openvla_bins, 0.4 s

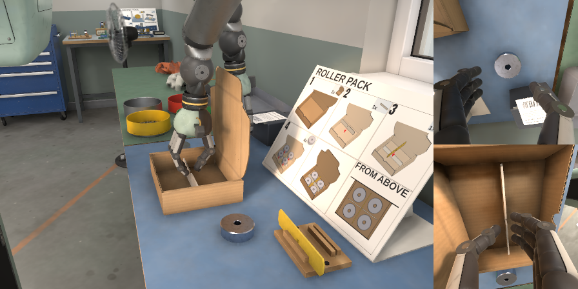R -64 51 866, -9 93 35, -95 3 -30, 16, tips 0 -18 145, 23 16 147, 0 16 147, -23 16 147. L 70 -66 1042, 12 91 39, -4 -38 92, 85, tips 0 52 145, 23 -50 147, 0 -50 147, -23 -50 147. Base. Camera 1234, -1 -92 -39

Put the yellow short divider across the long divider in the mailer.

132 105 85 132 128 128 63 128 124 128 128 132 128 128 132 128 128 132 128 128 128 128 128 128 128 171 128 128 128 128 128 128 128 128 128 128 128 128 128 128 128
